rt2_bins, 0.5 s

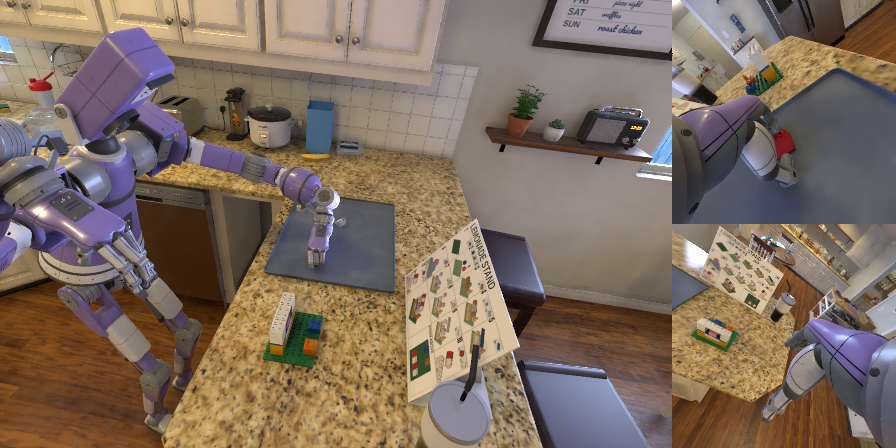R 380 -335 388, 0 0 -100, 100 0 0, 96, tips 15 -12 123, 21 106 124, 4 106 125, -13 107 122. L 563 182 4, 1 -8 -100, -10 99 -8, 24, tips 17 -20 106, 16 -74 108, 7 -44 71, -10 -40 66. Base. Camera 782 -641 782, -15 80 -58, 97 24 8

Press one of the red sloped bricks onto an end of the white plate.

0 128 128 128 128 128 128 0 128 128 128 128 128 128 128 128 128 128 128 128 128 128 128 128 128 128 212 129 124 128 129 132 128 127 128 128 128 128 128 128 128 128
